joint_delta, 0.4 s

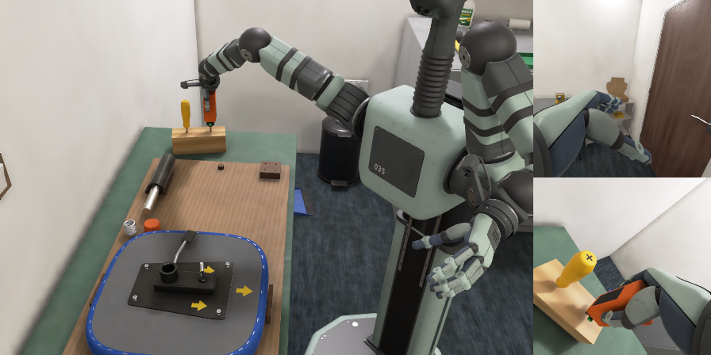R joints 137 51 -65 71 7 -24 47, 155 -803 174, -1 -1 -100, -49 -87 1, 36, tips 14 10 105, 15 59 106, 2 58 106, -10 58 102. L joints 170 -18 -66 144 -69 18 31, 433 309 469, 75 -47 -47, -61 -76 -23, 81, tips 13 10 103, 18 -89 104, 3 -89 105, -11 -90 102. Torso joints 761. Base. Camera 944 594 992, -49 -65 -58, -81 59 2

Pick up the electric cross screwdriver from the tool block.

R583443437521497451464485t498527494i501476492m501486495r501495498 L500505499500499500495500 B500500500
